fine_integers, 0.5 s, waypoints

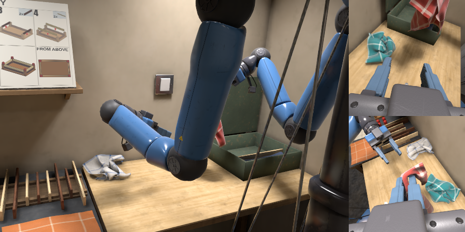R 493 -57 359, 22 78 -58, 96 -29 -2, 10. L 488 147 211, 21 -86 -46, -97 -25 3, 55. Base. Camera -424 577 549, 85 -45 -26, -45 -89 5
49286,-5725,35921,-19179,-14145,-9690,966,48757,14681,21103,17810,-13535,10508,5486,0,0,0

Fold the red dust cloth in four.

49132,-6190,37246,-17293,-15102,-9676,518,48325,12743,22387,15661,-14275,10567,5486,0,7,1
